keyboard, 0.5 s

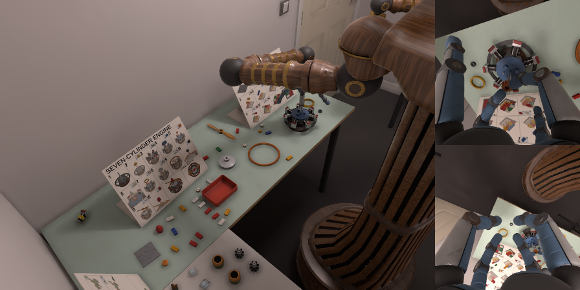R 651 849 1390, 0 100 0, -90 0 -44, 43, tips 0 -32 179, 32 0 179, 0 31 179, -32 0 179. L 349 1011 1321, 7 99 10, -24 12 -96, 16, tips 0 17 163, 126 0 173, 0 -18 163, -116 0 177. Base. Camera 1965, -6 70 72, 100 9 0

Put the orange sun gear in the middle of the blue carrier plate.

R> x1 L> f24 x15 middle 1 -1 1
